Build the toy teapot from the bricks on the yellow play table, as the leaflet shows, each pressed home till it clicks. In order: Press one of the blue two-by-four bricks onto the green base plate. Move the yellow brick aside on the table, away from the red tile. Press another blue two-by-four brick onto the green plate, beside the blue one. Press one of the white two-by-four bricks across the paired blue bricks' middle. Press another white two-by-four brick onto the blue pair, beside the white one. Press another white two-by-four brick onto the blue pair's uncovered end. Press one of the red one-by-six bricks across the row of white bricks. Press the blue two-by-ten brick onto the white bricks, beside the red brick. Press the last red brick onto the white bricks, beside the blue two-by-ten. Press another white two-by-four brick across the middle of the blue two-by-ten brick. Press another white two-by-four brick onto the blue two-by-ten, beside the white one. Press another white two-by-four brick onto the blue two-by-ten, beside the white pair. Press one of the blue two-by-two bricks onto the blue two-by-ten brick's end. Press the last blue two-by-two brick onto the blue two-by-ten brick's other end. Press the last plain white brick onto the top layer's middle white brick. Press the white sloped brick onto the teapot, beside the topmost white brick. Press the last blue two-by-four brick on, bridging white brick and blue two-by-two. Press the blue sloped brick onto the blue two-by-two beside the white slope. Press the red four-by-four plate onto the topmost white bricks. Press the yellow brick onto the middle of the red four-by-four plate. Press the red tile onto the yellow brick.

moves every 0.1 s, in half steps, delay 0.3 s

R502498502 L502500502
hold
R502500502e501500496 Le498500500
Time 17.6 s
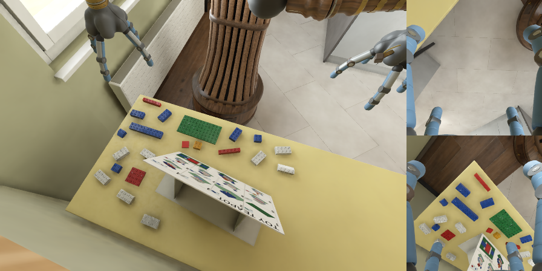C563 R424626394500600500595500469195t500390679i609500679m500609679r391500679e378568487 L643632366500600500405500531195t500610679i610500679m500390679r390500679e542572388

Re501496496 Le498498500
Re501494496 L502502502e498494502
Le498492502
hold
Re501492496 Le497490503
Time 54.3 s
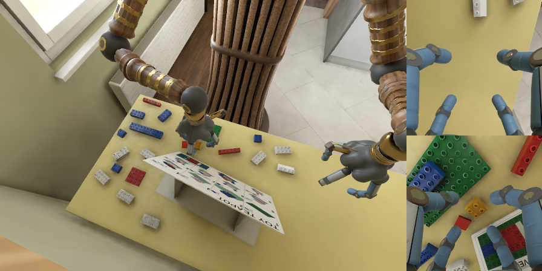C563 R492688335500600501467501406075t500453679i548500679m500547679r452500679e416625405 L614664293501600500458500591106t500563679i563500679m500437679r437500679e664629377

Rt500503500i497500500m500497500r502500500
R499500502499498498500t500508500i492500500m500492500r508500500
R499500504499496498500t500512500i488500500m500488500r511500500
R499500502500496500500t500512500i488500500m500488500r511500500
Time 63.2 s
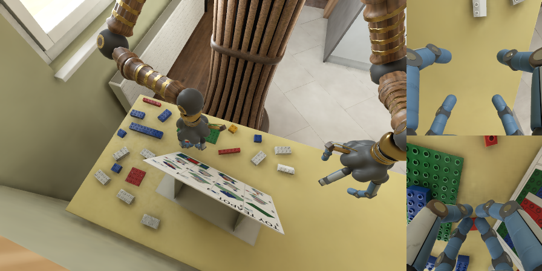C563 R489690336500600500421500438007t500485677i514500676m500512676r486500676e413625408 L614664293501600500458500591106t500563679i563500679m500437679r437500679e664629377

R495506504498502501500t500505497i492500495m500492495r508500495
R488500503t500498501i501500501m500501501r499501501
R482498503t500497502i503500502m500503502r497501502
R476498505
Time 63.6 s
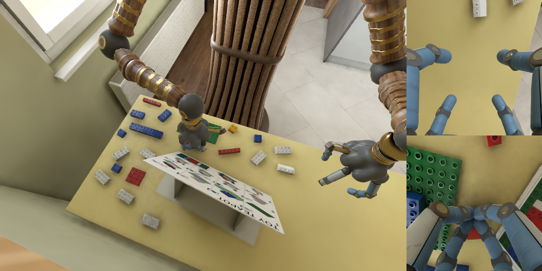C563 R489696336500600500421500438002t500488675i511500675m500510675r489499675e414625408 L614664293501600500458500591106t500563679i563500679m500437679r437500679e664629377

R472498506
R469498507t500498501i504500502m500504502r497500502
R466500505t500498501r497500502
R466500505
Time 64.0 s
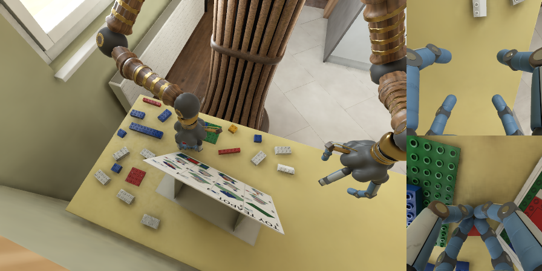C563 R485696336500600499421499439008t500485677i513500677m500513677r486500677e412625410 L614664293500600500458500591106t500563679i563500679m500437679r437500679e664629377

R465498508t500499501
R465500508e478486512
R464500506
R464500506t500499501
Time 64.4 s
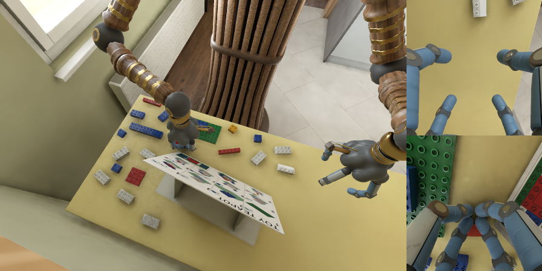C563 R477696337500600499421499439013t500484678i517499678m500516678r484500678e409623414 L614664293500600500458500591106t500563679i563500679m500437679r437500679e664629377

R464500506
R468500505
R485496504
R501488502
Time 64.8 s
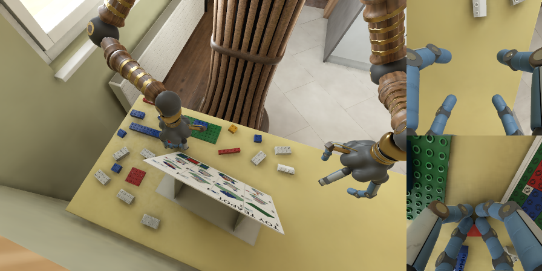C563 R470696338500600499421499439013t500484679i517499678m500516678r484500679e404620418 L614664293501600500458500591106t500563679i563500679m500437679r437500679e664629377

R506468500
R502456501
R501468502
hold
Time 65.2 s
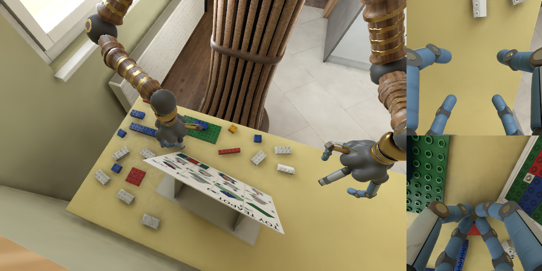C563 R467694339500600500421500439014t500483679i517499678m500516678r484500679e402619420 L614664293501600500458500591106t500563679i563500679m500437679r437500679e664629377

hold
hold
R503496510t500498499i502501500m500502500r497500500e496494499
R505492519
R511486532r498500500
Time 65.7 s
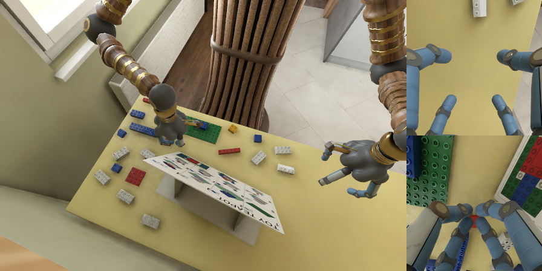C563 R468688338500600499421499439014t500483679i517499678m500516678r484500679e402618419 L614664293501600500458500591106t500563679i563500679m500437679r437500679e664629377

R514484542
R512486536
R507490525
R506496513
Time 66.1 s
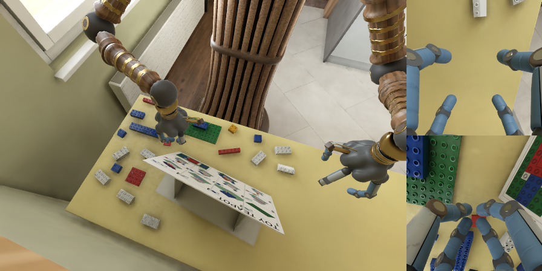C563 R469687342500600499421499439017t500481678i518500678m500518678r481500679e401617421 L614664293501600500458500591106t500563679i563500679m500437679r437500679e664629377

R501498504
hold
hold
Rt500500501i501500501m500501501r499500501
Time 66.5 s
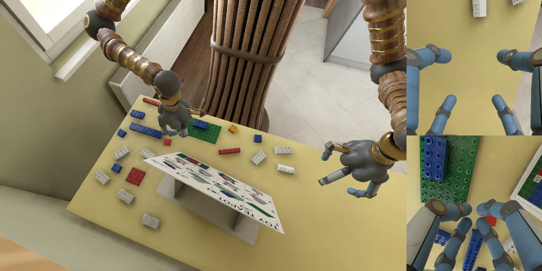C563 R471685348500600499421499439018t500481678i519500678m500518678r481500679e400617424 L614664293501600500458500591106t500563679i563500679m500437679r437500679e664629377

Rt500487505i517500507m500514505r483500507
Rt500458509i553500510m500543509r447500510
Rt500438507i593500498m500566506r402500495
Rt500428497i607500475m500577496r394500477
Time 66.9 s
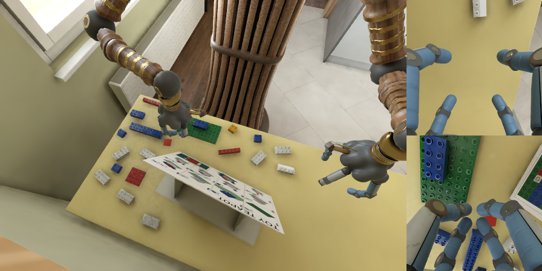C563 R471685348500600500421499439019t500481679i519500679m500519679r481500679e400617424 L614664293501600500458500591106t500563679i563500679m500437679r437500679e664629377

Rt500449492i579500471m500556491r426500474
Rt500469492m500532492r466500482
Ri516500488r487500490
Ri507500494r490500492
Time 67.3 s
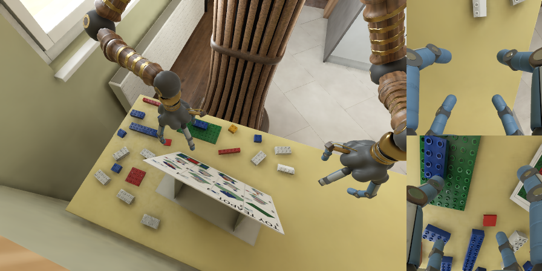C563 R471685348500600500421499439160t500410685i617500677m500589685r381500676e400617424 L614664293501600500458500591106t500563679i563500679m500437679r437500679e664629377

Rt500499499r494500495
R499500502t500507500i502500498m500497500r494500494
R498500507t500514500m500492500
R493500510500498500500m500489500r498500498
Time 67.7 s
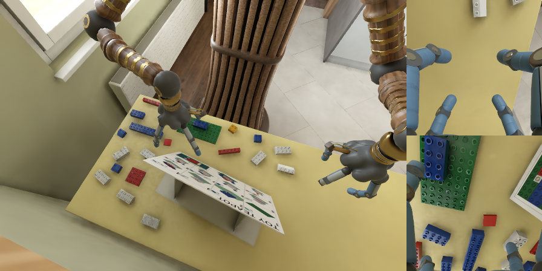C563 R471685348500600500421499439195t500390679i645500659m500610679r359500662e400617424 L614664293501600500458500591106t500563679i563500679m500437679r437500679e664629377

R486500518502496499500t500509499m500490499
R482502526502496501500t500505499m500490499
R478502533502494501500t500504500m500489500
R473502539502490501500t500504500m500488500
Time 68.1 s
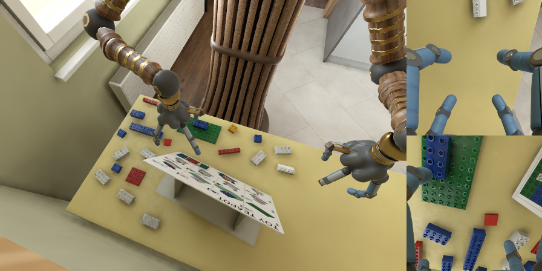C563 R470685349500600500422500438177t500403679i646500658m500600680r354500657e400617425 L614664293501600500458500591106t500563679i563500679m500437679r437500679e664629377

R471504543505488503500t500506500m500488500e473470524
R467504546505490505500t500508500m500488500
R468504548505490503500t500508500m500488500
R466504549505488503500t500507500m500488500
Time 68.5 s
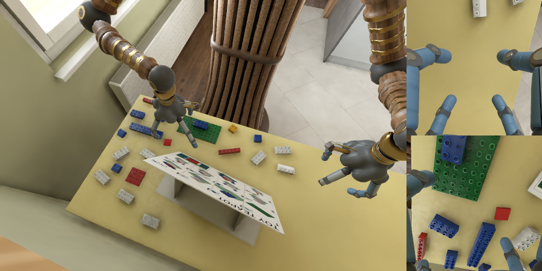C563 R465686357498600502426500433158t500409679i646500657m500587679r354500657e396614431 L614664293500600500458500591106t500563679i563500679m500437679r437500679e664629377

R467504545503488503500t500507500m500488500
R471504539503490503500t500508500m500488500
R476502534505494503500t500508500m500488500
R483500528503496503500t500509500m500488500
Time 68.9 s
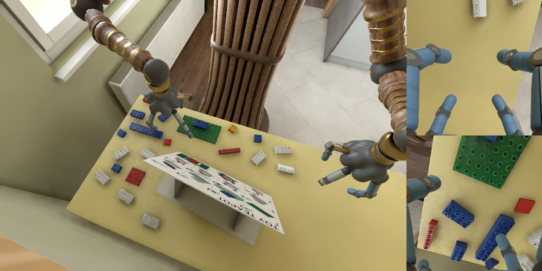C563 R457687367495600504432500427135t500418679i646500657m500573679r354500657e390607438 L614664293501600500458500591106t500563679i563500679m500437679r437500679e664629377

R487500520501496502500t500509500m500488500
R491500513t500511500m500489500
R496500507502500499500t500512500m500495500
Rt500512500m500496500
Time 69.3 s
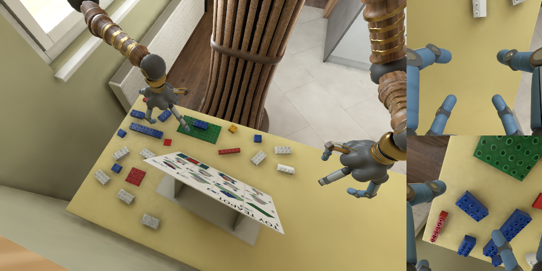C563 R452687374493600506436500423111t500428679i646500657m500559679r354500657e387602444 L614664293501600500458500591106t500563679i563500679m500437679r437500679e664629377

R500500500t500512500
Rt500503499i499500501m500494499r501500501
Rt500511497i495500505m500480494r505500505
Rt500504500i500499500m501500500r500501500
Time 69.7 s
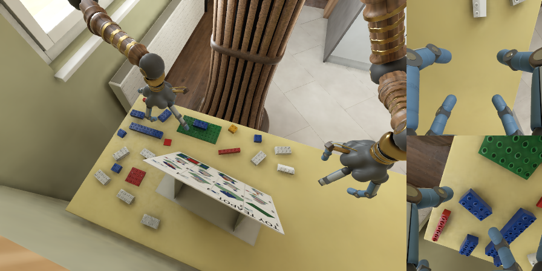C563 R451687375493600506436500423089t500443679i646500657m500551679r354500657e386601446 L614664293501600500458500591106t500563679i563500679m500437679r437500679e664629377

R501508502t500508499i498500502m500493498r502500501
R501524502t500499502i502500498m500511503r497500498
R502530501i502500498
R502524501
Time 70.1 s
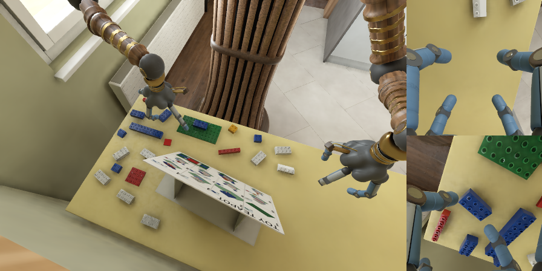C563 R451688375493600506436500423070t500452678i644500660m500541677r356500659e386601445 L614664293501600500458500591106t500563679i563500679m500437679r437500679e664629377

R500514500t500499500
R501506502498500501500m500501500
hold
hold
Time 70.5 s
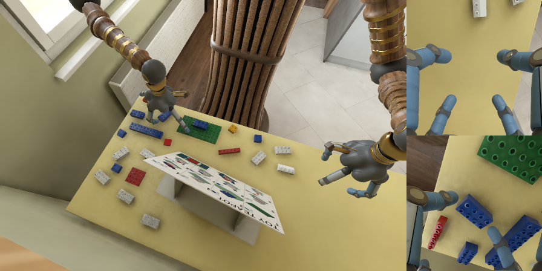C563 R452694375493600507436501423078t500451679i646500658m500549679r354500658e388603445 L614664293501600500458500591106t500563679i563500679m500437679r437500679e664629377

hold
R500500500t500505500m500495500
Rt500511500m500489500
Rt500512500m500488500
Rt500511500m500488500
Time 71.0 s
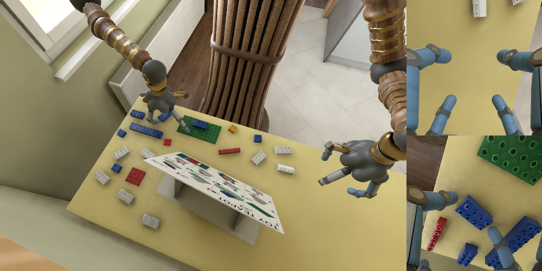C563 R452694375493600506436500423079t500451679i646500657m500550679r354500658e388603446 L614664293501600500458500591106t500563679i563500679m500437679r437500679e664629377

Rt500503499i499500501m500495498r501500501
Rt500513493i494500505m500479490r505500505
R499488502t500524487i493500506m500464480r508500506
R501474502t500529484i492500506m500460477r508500506e492488492
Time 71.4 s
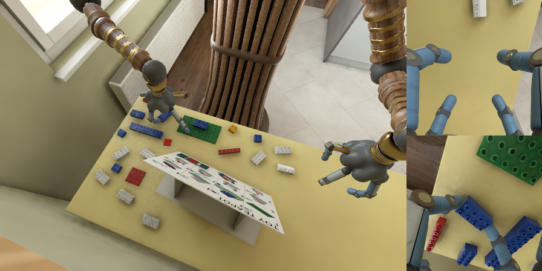C563 R452694375493600506436500423059t500461680i646500657m500540680r354500658e388603446 L614664293501600500458500591106t500563679i563500679m500437679r437500679e664629377

R506466498500490500500t500530485i492500506m500459477r508500506
R510464497500480500500i492500506r508500506
R515468494500472500500i492500505r508500505
R518476491500468500500i492500505r508500505
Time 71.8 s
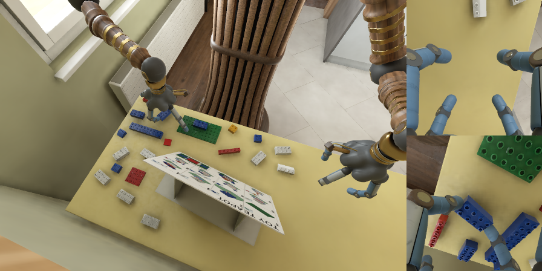C563 R452690375493600506437500423056t500462678i638500664m500539678r362500664e387602445 L614664293501600500458500591106t500563679i563500679m500437679r437500679e664629377

R522482490500466500500i492500505r508500505
R524486489500464500500i492500505r508500505
R526488489500464500500i491500505m500459476r509500505
R526490489500466500500i491500504r508500504
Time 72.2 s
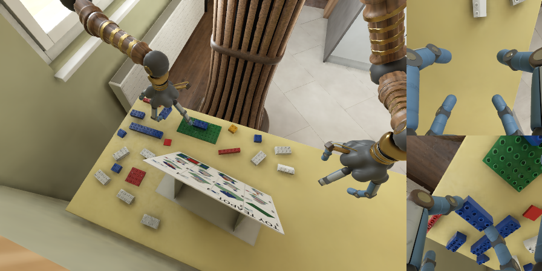C563 R455684373491600504456500410056t500463678i629500670m500539678r371500670e384597438 L614664293501600500458500591106t500563679i563500679m500437679r437500679e664629377

R526492489500466500500
R528494488500464500500i495500502r504500502
R528496488499464498500
R527496486499466498500
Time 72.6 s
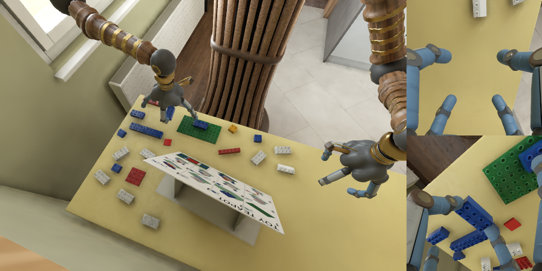C563 R461682370490600502482500402056t500463678i619500675m500539678r381500676e383594428 L614664293501600500458500591106t500563679i563500679m500437679r437500679e664629377

R527496486500466500500e505480445
R528498488500464500500
R528498488500464500500
R525498487500466500500
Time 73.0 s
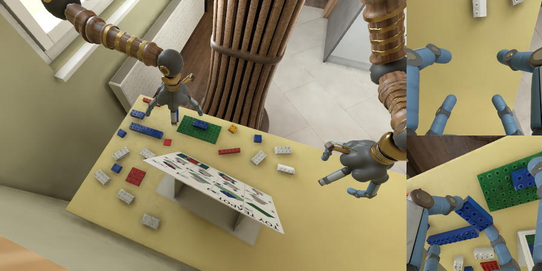C563 R467681366491600499509500400056t500463678i616500677m500539678r384500677e384591417 L614664293501600500458500591106t500563679i563500679m500437679r437500679e664629377

R525498487499466498500
R526500489499464498500
R526500489498464501500
R527500486498466501500
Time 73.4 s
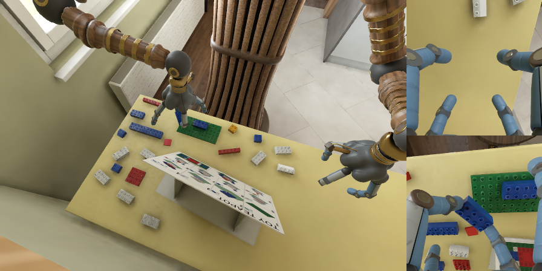C563 R473681363491600497536500407056t500463678i616500677m500539678r384500677e386587405 L614664293501600500458500591106t500563679i563500679m500437679r437500679e664629377

R527500486499466498500
R526500489499464498500
R526502489500464500500e518478451
R525502487500466500500
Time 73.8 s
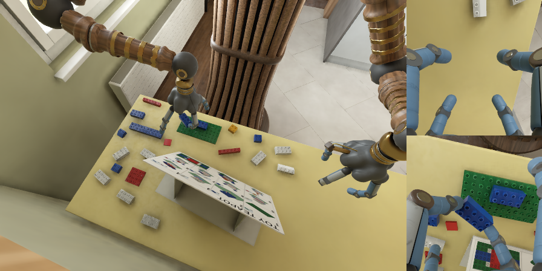C563 R479681359492600494561500420056t500463678i615500677m500539678r384500677e389584395 L614664293501600500458500591106t500563679i563500679m500437679r437500679e664629377

R527502486500466500500
R526504489500466500500
R524508489499466498500
R520510490499470498500
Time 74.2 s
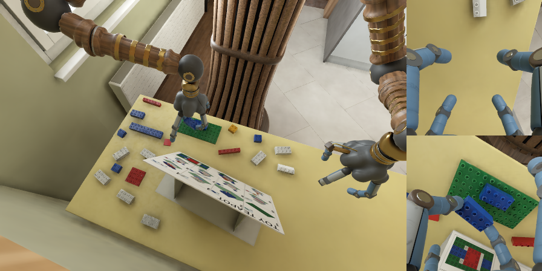C563 R485682356494600492580500440056t500463678i615500677m500539678r384500677e393579385 L614664293501600500458500591106t500563679i563500679m500437679r437500679e664629377

R517514493499480498500
R512516497500488500500
R506510498
hold
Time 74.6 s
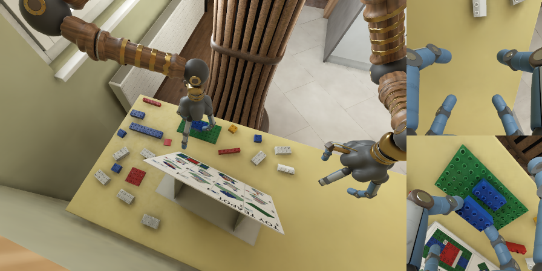C563 R491684353496600491592500461056t500463678i615500677m500539678r384500677e397577377 L614664293501600500458500591106t500563679i563500679m500437679r437500679e664629377

hold
hold
R499514504498500501500
R497526505
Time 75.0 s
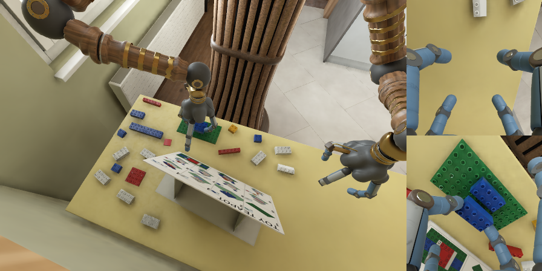C563 R492686353497600492594500465056t500463678i615500677m500539678r384500677e399578375 L614664293501600500458500591106t500563679i563500679m500437679r437500679e664629377

R497526505
R497518505
R501512504
R501506502
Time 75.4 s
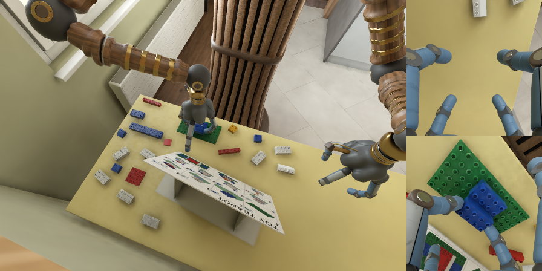C563 R492690353496600491594500465056t500463678i615500677m500539678r384500677e399580375 L614664293501600500458500591106t500563679i563500679m500437679r437500679e664629377

R501502502
R502500501
R503500503
R500500506e501494496
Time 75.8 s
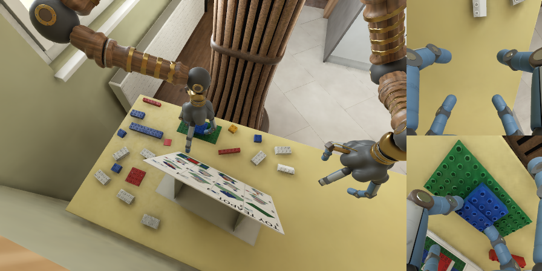C563 R492692353496600491594500465056t500463678i615500677m500539678r384500677e400582376 L614664293501600500458500591106t500563679i563500679m500437679r437500679e664629377

R495500505
R495500504
R494500502
R496500499
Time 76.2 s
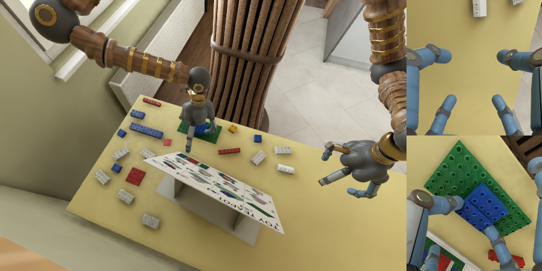C563 R492692354496599491594500465056t500463678i615500677m500539678r384500677e400581375 L614664293501600500458500591106t500563679i563500679m500437679r437500679e664629377

R498502501
R502506501
R502512501
R502520501
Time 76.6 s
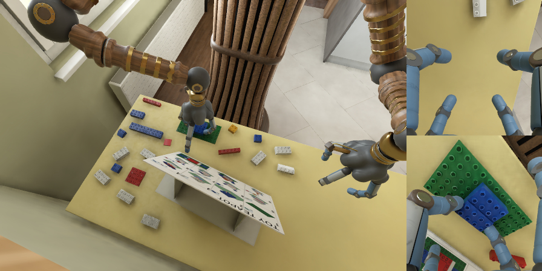C563 R491692353496600491593500464056t500463678i615500677m500539678r384500677e400581376 L614664293501600500458500591106t500563679i563500679m500437679r437500679e664629377

R501522502
R501520502
R501520502
R501518502
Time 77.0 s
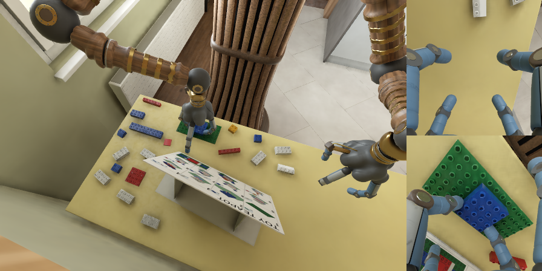C563 R491693353496599491593501464056t500462678i615500677m500538677r384500677e400581376 L614664293501600500458500591106t500563679i563500679m500437679r437500679e664629377

R501510502
R501502502
R501500502
hold
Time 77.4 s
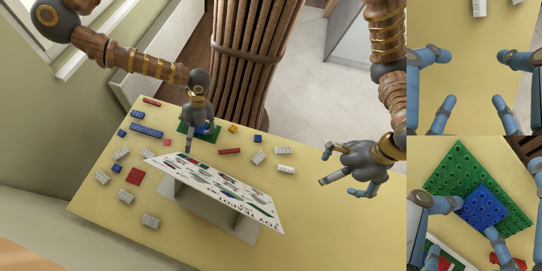C563 R491693353495599491594501465056t500462678i615500677m500538677r384500677e401582375 L614664293500600500458500591106t500563679i563500679m500437679r437500679e664629377

hold
R501500502t500515494m500478491
R501498502t500499500m500499500
Rm500501500
R501498502t500499500m500501500
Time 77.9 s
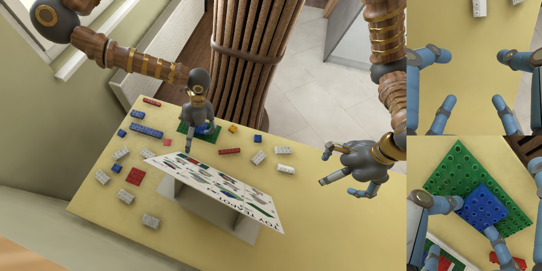C563 R492693353496600491593501465056t500462678i615500677m500538677r384500677e401582375 L614664293501600500458500591106t500563679i563500679m500437679r437500679e664629377

Rt500499499m500501499
R499494502t500498499m500502499
R499474502t500494500i513500494m500506500r488500493
R494452502t500494501i521500489m500507501r483500491
